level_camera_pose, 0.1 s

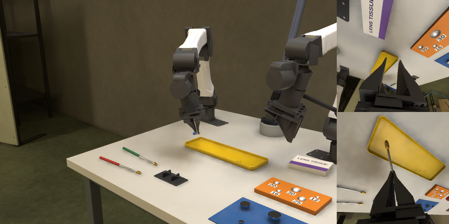R 82 418 1191, 18 98 -8, 98 -19 -9, 4. L 339 377 998, -22 94 24, -54 9 -84, 30. Camera 498, -1 28 96, 100 4 0
R520604548518598492598481491004 L585594500478594524446509416030

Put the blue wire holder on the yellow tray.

R523606547508600499599492511000 L585594500478594524447509416030
